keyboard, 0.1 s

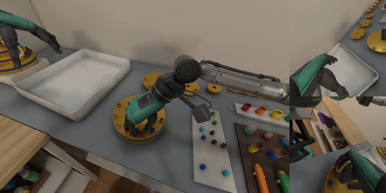R -6 335 179, 0 100 -1, -96 0 -28, 10, tips 15 35 124, 23 59 125, 6 60 125, -10 41 62, -22 40 57. L -326 183 346, 0 100 0, -57 0 -82, 96, tips 15 12 123, 21 -106 124, 4 -106 125, -13 -107 122, -28 -104 102. Base. Head -3 31. Camera 405, 1 72 70, 100 -1 0

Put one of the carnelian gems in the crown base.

R> d14 r9 z11 thumb 0 -6 -1 index 0 5 0 middle 0 6 0
